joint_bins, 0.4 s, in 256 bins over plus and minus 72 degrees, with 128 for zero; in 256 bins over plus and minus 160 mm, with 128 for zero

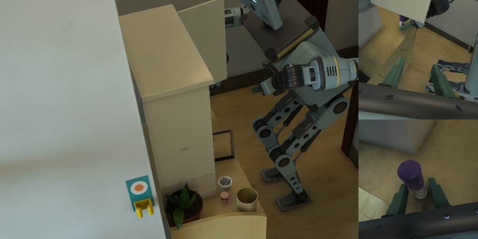R joints 122 15 -91 116 -138 72 74, 510 87 29, 64 42 -64, 56 -83 1, 40. L joints 74 131 -27 125 -8 67 -69, 317 329 225, 26 -72 -65, -94 -34 0, 51. Torso joints 336. Camera 874 1626 1364, -13 -73 -67, -96 26 -10

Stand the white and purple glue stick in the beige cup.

128 128 128 128 128 128 128 82 128 128 128 128 128 128 128 119 128
